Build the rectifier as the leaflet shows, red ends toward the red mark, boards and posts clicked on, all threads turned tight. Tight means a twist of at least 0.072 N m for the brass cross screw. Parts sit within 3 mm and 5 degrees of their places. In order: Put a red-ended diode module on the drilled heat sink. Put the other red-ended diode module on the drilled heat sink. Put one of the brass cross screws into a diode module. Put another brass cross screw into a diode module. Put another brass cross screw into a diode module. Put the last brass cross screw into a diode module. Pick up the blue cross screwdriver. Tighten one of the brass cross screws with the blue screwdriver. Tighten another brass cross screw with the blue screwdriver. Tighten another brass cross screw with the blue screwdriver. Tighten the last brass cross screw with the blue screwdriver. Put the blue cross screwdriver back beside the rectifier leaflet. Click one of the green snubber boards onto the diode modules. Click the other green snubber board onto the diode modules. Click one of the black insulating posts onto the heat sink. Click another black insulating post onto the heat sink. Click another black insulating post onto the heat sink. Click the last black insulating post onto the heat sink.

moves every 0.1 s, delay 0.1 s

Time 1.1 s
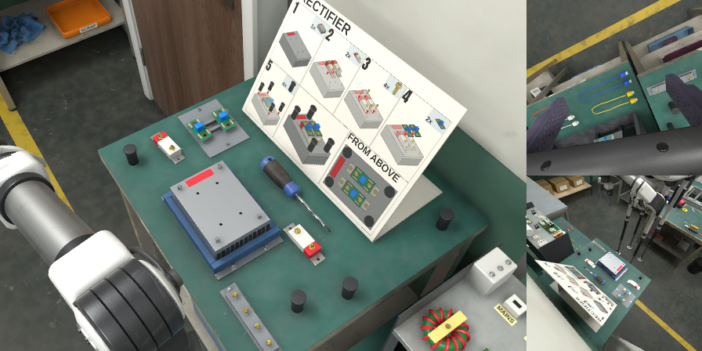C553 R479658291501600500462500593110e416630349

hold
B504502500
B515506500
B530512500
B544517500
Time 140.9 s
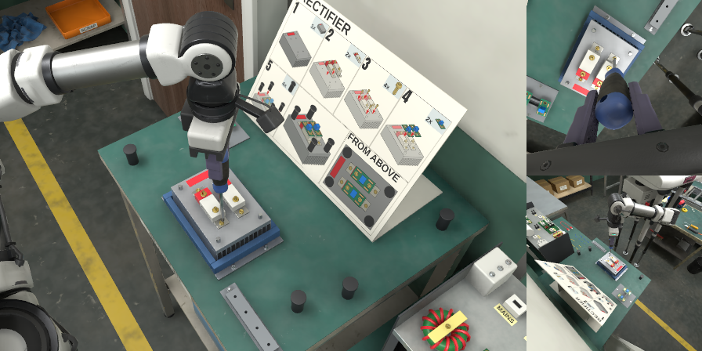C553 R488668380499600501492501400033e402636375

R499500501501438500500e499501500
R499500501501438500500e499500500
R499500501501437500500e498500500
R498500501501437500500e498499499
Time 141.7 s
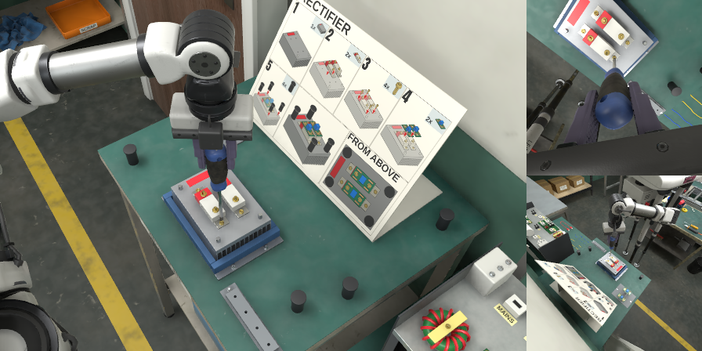C553 R487668381499600501600501509033e401635374

R499504500500462500500
R500506499500484500500e499504501
R500505499
R500502500
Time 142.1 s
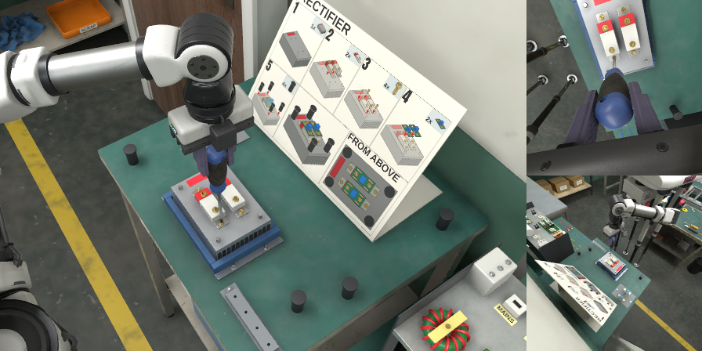C553 R486670381499600501586500552033e400636374

hold
hold
R501501500500524500500
R501501501499548500500e503510506
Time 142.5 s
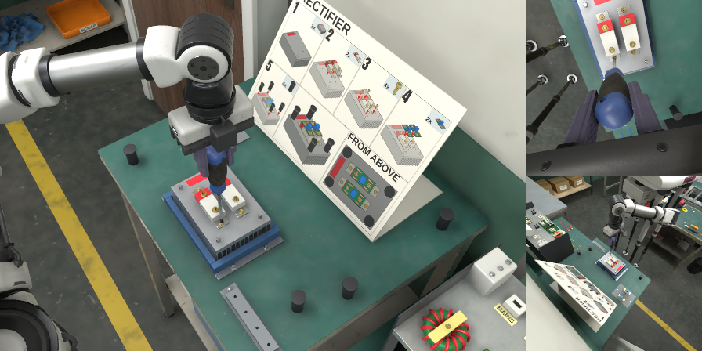C553 R486670381499600501586500550033e400636374

R502501501499562500500e503506504
R502501500499563500500e502503502
R502501499500563500500e502501501
R502501500499561500500e501501501
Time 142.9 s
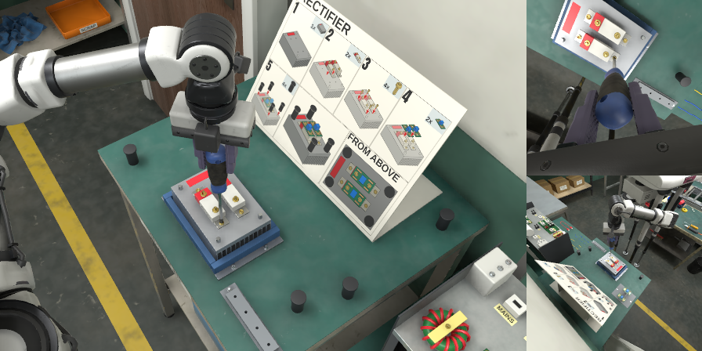C553 R487670381499600501592501460033e402639376

R502501500499551500500e499496498
R502501499499540499500
R501501499500534499500e501507503
R501501499499532499500e499503501
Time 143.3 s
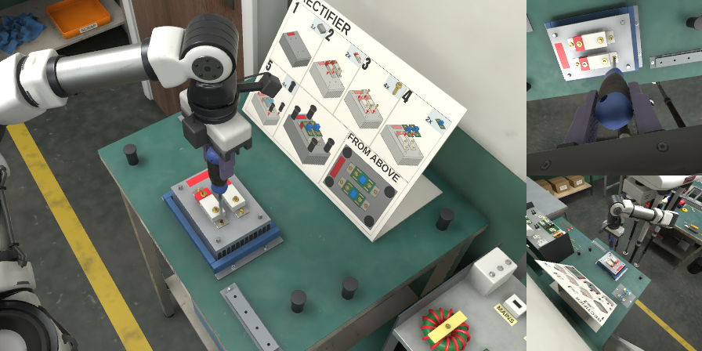C553 R487670381499600501557501418033e402639376

R501501499499531499500e498497498
R502501499499531499500
R502501499499531499500e499502501
R501501499499531499500e498499499
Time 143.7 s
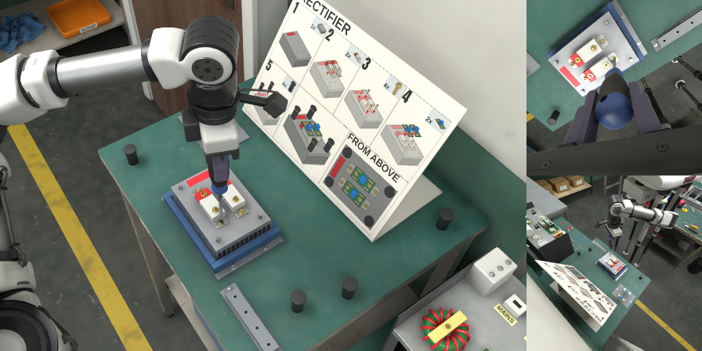C553 R488670380498600501517501401033e403639377

R501501499499532499500
R501501498499532499500e498502500
R501501499499532499500e497498498
R501501498499530499500
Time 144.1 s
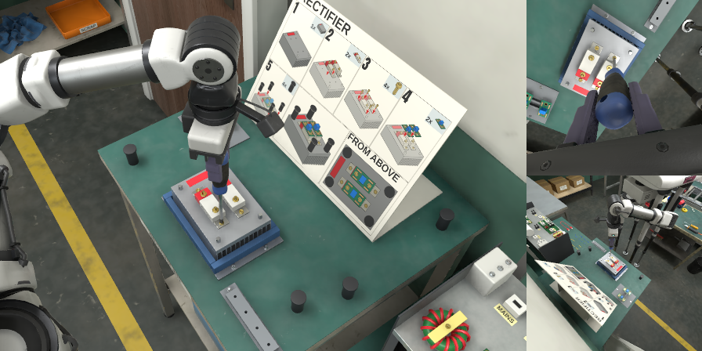C553 R488670380498600501474500404033e403639377

R500500500500499500500e500500500
hold
hold
hold
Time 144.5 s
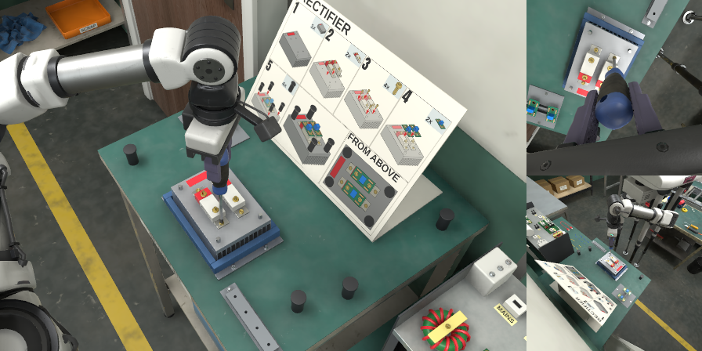C553 R488670380498600501469500405033e403638376

hold
R500492500
R500484500500499500500
R499479502500494500500
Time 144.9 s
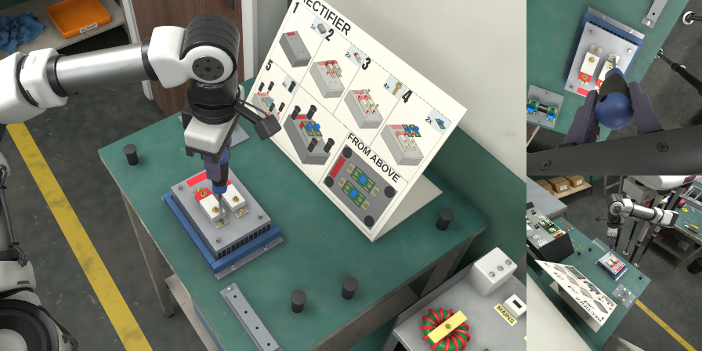C553 R488668380498600501469500405033e403638376

R498480504500486500500e503492497
R496484508500475500500e501495498
R495488511500465500500e500500500
R492492514501455500500e497500499
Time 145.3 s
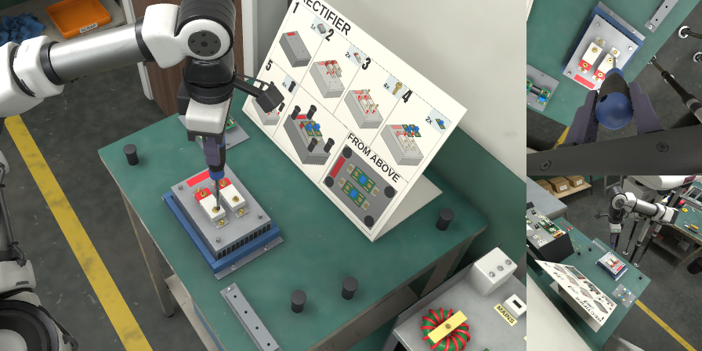C553 R487661382498600500493500400033e404635375

R491494515501448500500e494501498
R490496516501444500500e493500497
R489497516501443500500e492500497
R489499515501443500500e491501497
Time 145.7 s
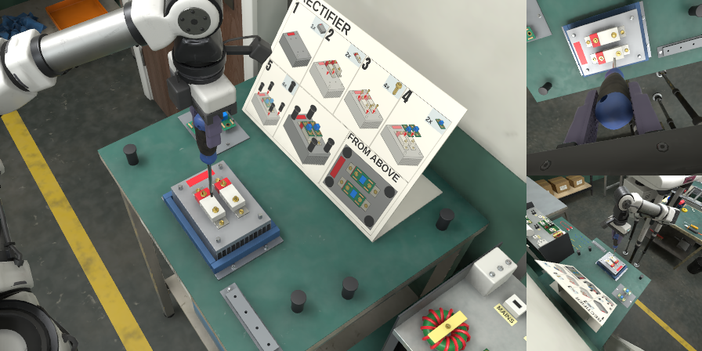C553 R482658389499600500569500427033e401635374

R489501514501442500500e491500496
R489502514501443500500e491501496
R489503514501445500500e491502497
R490505512501450500500e492503498
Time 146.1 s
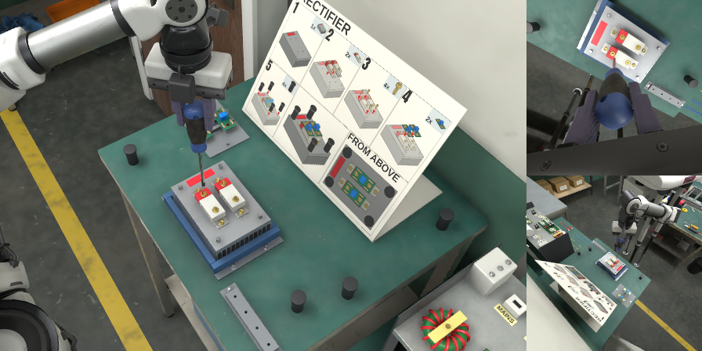C553 R478659395500600500600500498033e398635373

R492507509501456500500e493501497
R494511507501467500500
R496514505501477500500
R498515502500488500500
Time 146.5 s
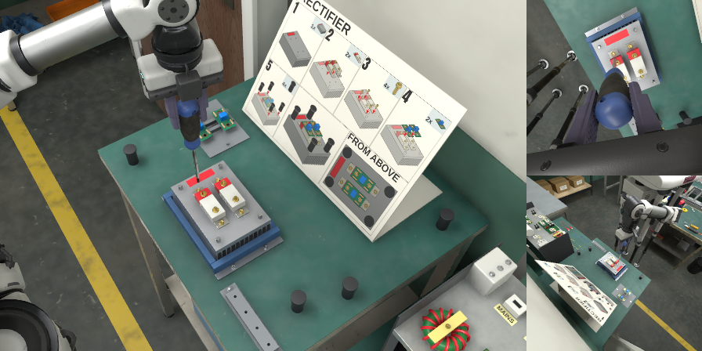C553 R475662398500600501590500543033e395636372

R499514501e496498497
R500509500500499500500e497497497
Re499497498
hold
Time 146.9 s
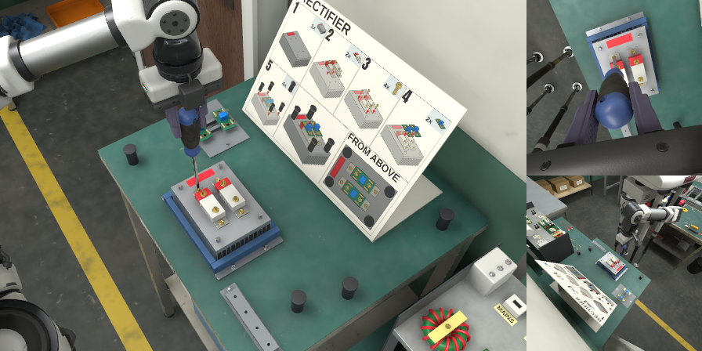C553 R475667398500600501587500549033e393635371

hold
R500501500
R500503500
R500504500
R500504500499500500500
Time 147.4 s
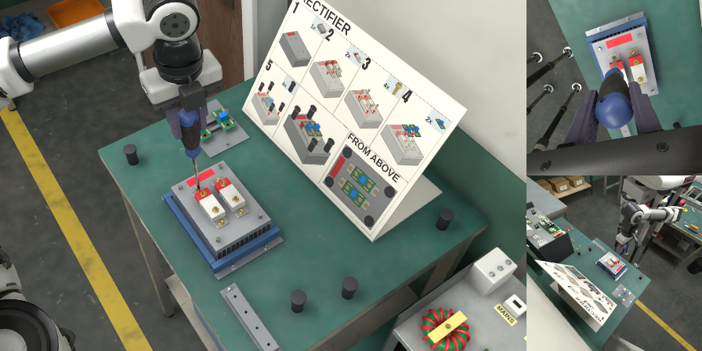C553 R475668398500600501587500549033e393636370

R500503500
R500504500
R500505500
R500500500
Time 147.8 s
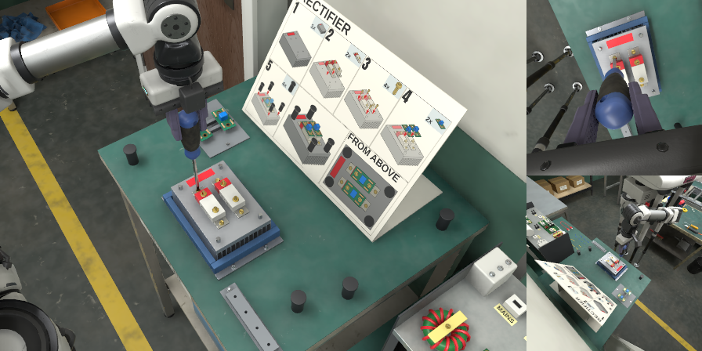C553 R475669398500600500587500549033e393636371

hold
hold
hold
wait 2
R502501500500525500500
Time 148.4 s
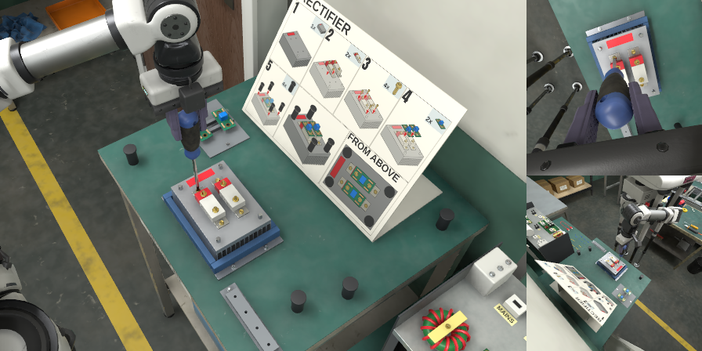C553 R475669398500600500587500549033e393636371

R502502501500549499500e503511507
R503502501499562499500e503510506
R502501500499562499500e501504502
R503501499500562499500e502505503
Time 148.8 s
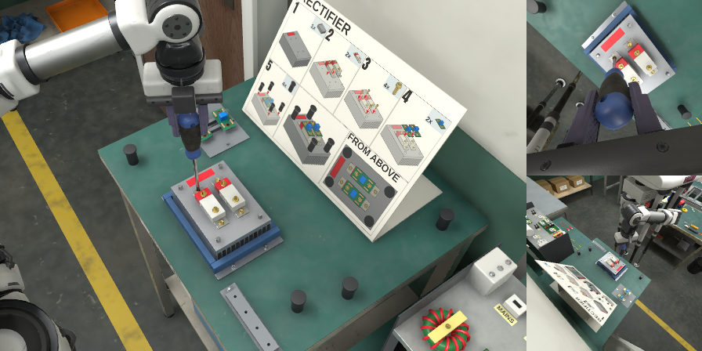C553 R475669398499600500600501498033e394639373

R503501499500562499500e500499500
R503501499499563499500e500501501
R502501498499563498500e499499499
R502501498499563498500e498501499
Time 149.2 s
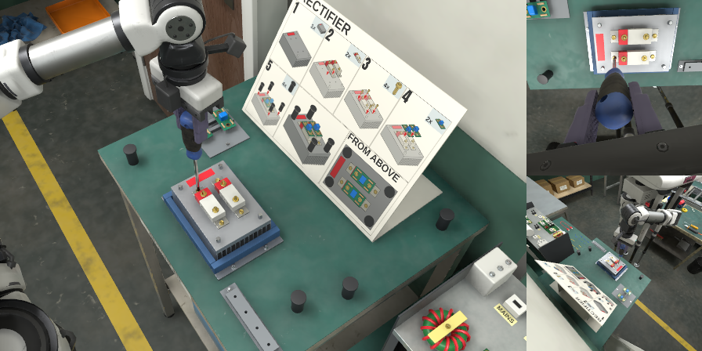C553 R476669398498600500563501423033e395639373

R501501498499562498500e499502500
R501501498499562498500e498501499
R501501498498563498500e498504501
R500501497498563499500e497501499
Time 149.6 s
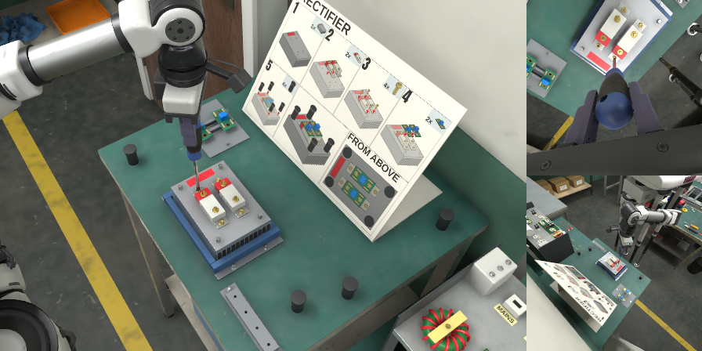C553 R476669397499600501482501402033e395639373

R500501497499563499500e498503500
R499501498498562499500e497502499
R499501499498562499500e497502499
R499501499498563499500e498504501
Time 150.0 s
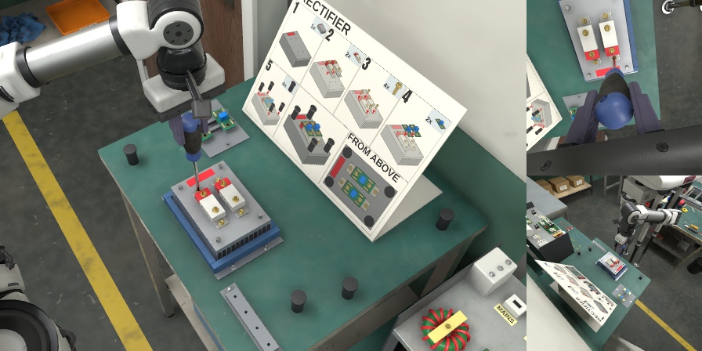C553 R476669397499600502413500450033e394639372

R499501499498563499500e497501499
R499501500498563499500e498504501
R499501500498562499500e499501500
R499501500498563499500
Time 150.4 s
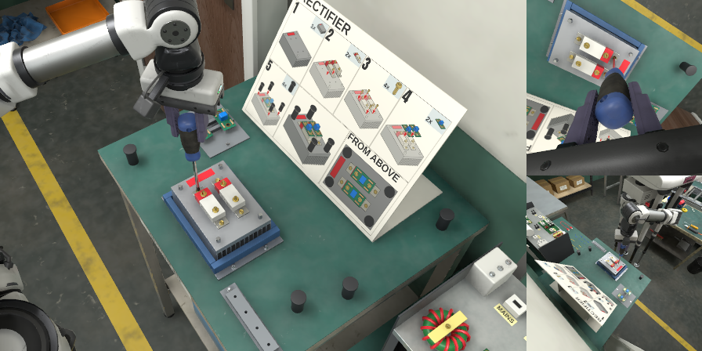C553 R475669397499600501406499535033e393639372

R499500501498559500500e503516508
R500497500498539500500
R500495500499512500500
R500494498499478499500
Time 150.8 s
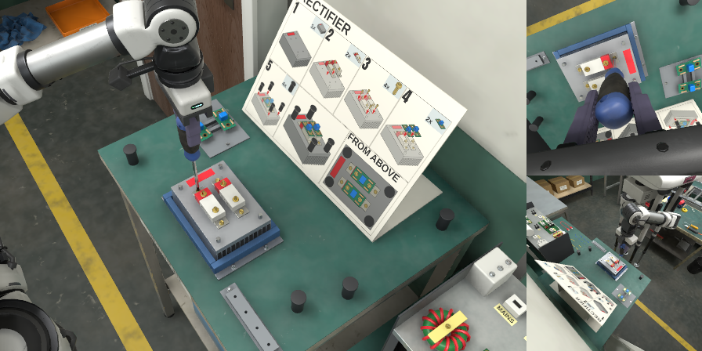C553 R475669397499600501455499589033e394643374

R500497499500453499500e496479489
R501499499500440500500e496478488
R502500499501438501500e499486493
R502500499500438501500e501495498
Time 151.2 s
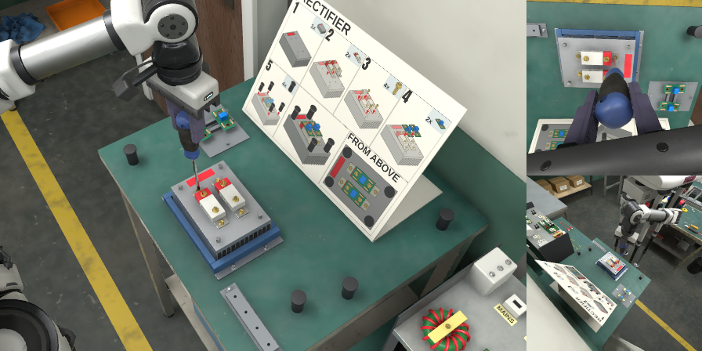C553 R475668397500600500418500557033e393637371

R502500500500438500500e501499500
R502500500501438500500e501500501
R502499500501438500500e501500501
R502500501501437500500e502501502
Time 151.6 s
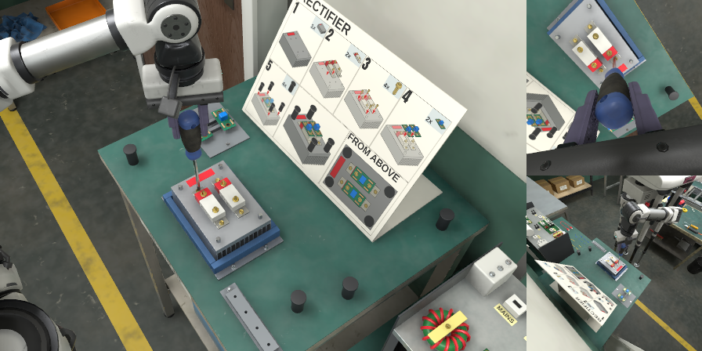C553 R476668396500600500403500474033e393636371

R501500502500437500500e502502502
R501500502500437500500e502502502
R501500502500438500500e502501501
R501500502501438500500e501500500
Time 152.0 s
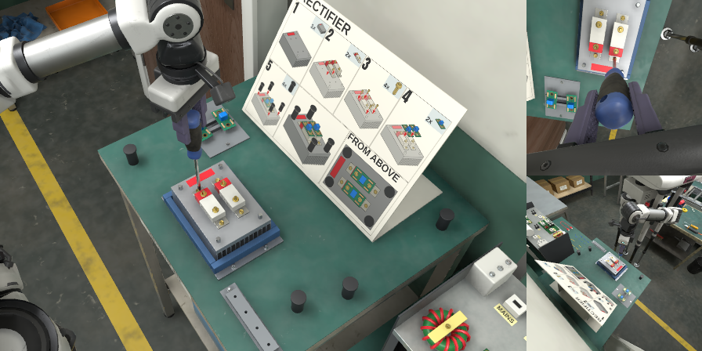C553 R476668397500600500458500409033e394636371

R500499502501438500500e501499500
R499499502501437500500e500499500
R499500502500437500500e500499500
R499500502500437500500e500500500
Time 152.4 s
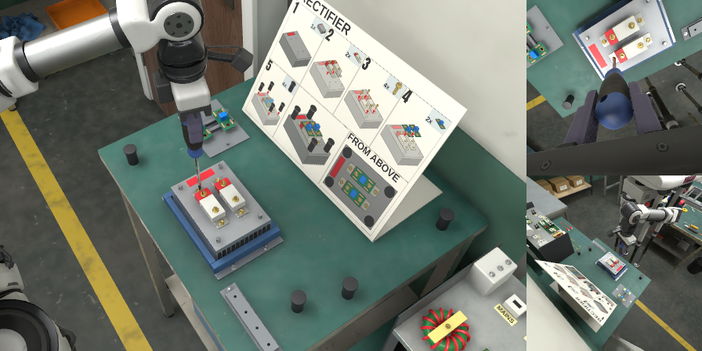C553 R476667398500600500542500409033e394636371

R498500501500438501500e500500500
R498499501501438501500e498501499
R498500500501437501500e499500499
R498500500501437500500e498499498
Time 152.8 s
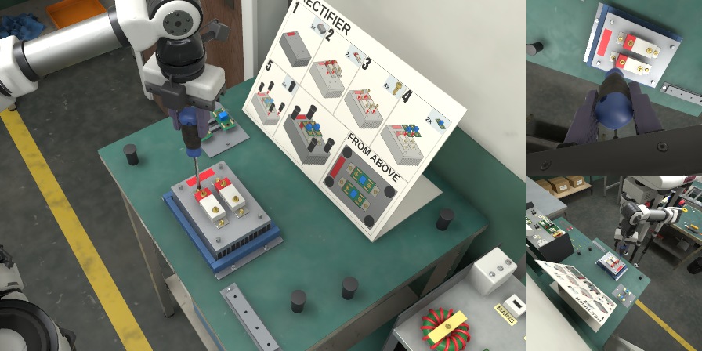C553 R476668398500600500596500473033e394636371

R498500499500442500500e498500499
R498503500500462500500
R499506500500484500500
R500505500
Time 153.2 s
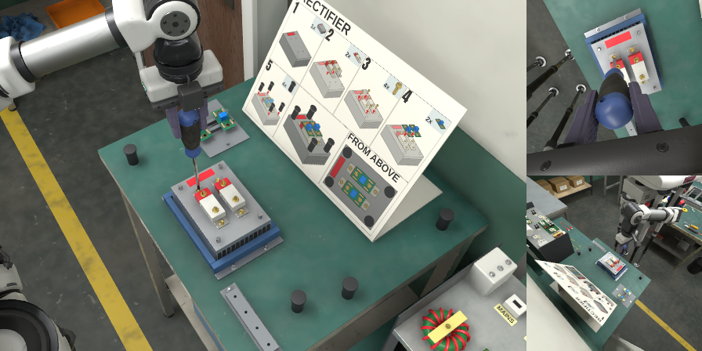C553 R475668398500600500588500548033e393636371

hold
R501501500500500500500
hold
hold
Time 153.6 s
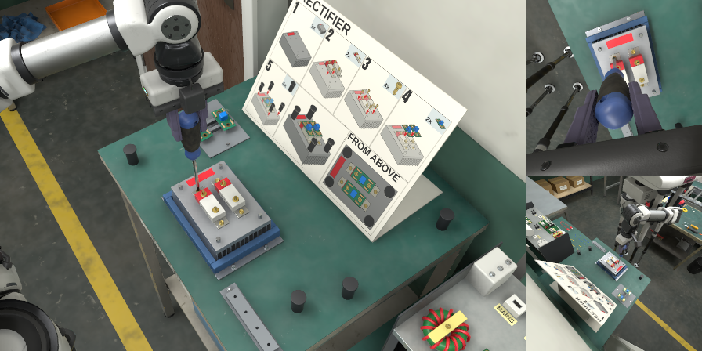C553 R475669398499600500587500549033e393636371

R501501500500524499500
R501501500499548499500e502513507
R502501501499562499500e502512507
R502501500499563499500e501502502
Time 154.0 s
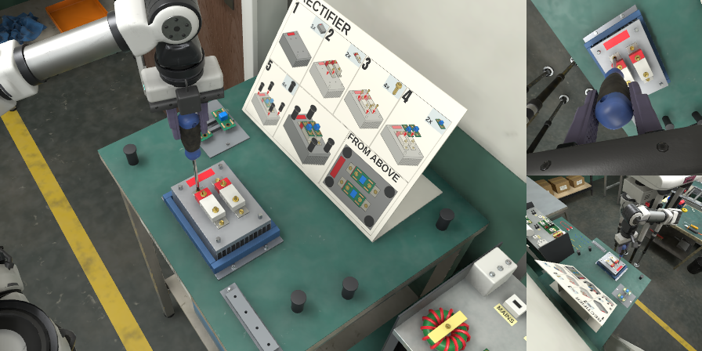C553 R475669398499600500600501510033e394639373

R503501499499563499500e501501501
R503501499500563499500e500499499
R503501499499563499500e500501500
R502501499499562499500e500502501
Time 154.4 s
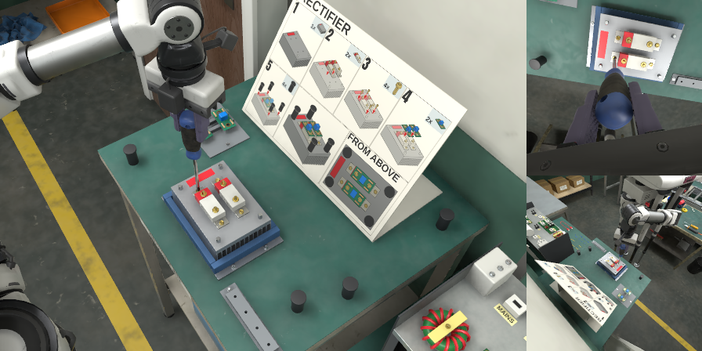C553 R476669398499600500571501430033e395639373

R502501498499562499500e499504501
R501501498499563498500e498505501
R501501498499563498500e497501499
R501501498498563499500e498503501
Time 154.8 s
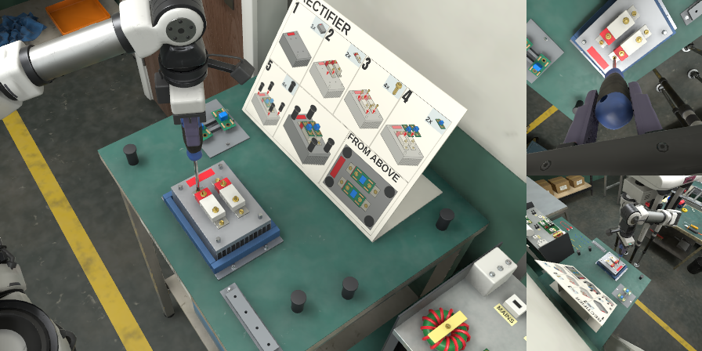C553 R476669397498600501503501400033e395639373

R501501497499562499500e498500499
R500501497498562499500e497503500
R499501498498562498500e497502499
R499501499498563499500e497502499
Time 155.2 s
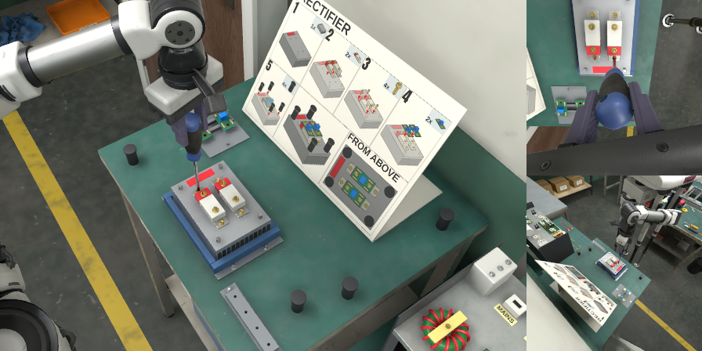C553 R476669397499600501419500441033e394639373

R499501499498563499500e498504500
R499501499498563499500e497501499
R498501499498563499500e498504501
R499501500498563499500e497501499
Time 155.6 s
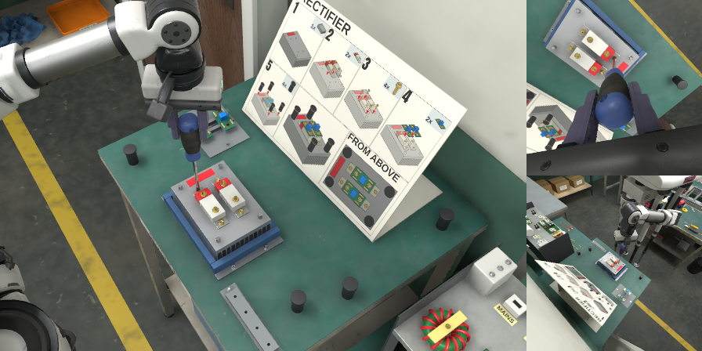C553 R475669397499600501401499514033e393639372

R499501500498562500500
R499500501498558500500e504515508
R499498500498539500500
R500495500499512499500
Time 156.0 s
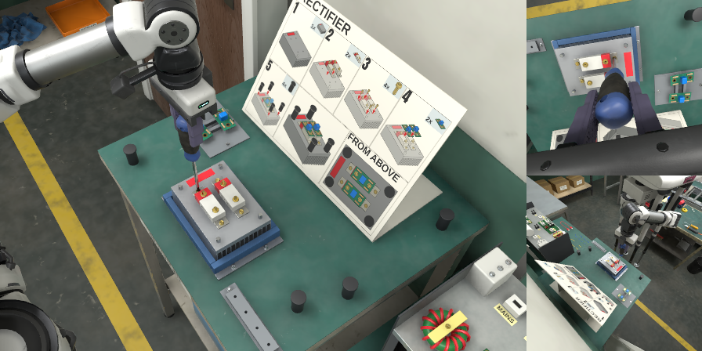C553 R475669397499600501452499588033e394644374

R500494498499479500500
R501496498499453500500e497479490
R501499499500440500500e496476487
R502500499501438500500e498484491
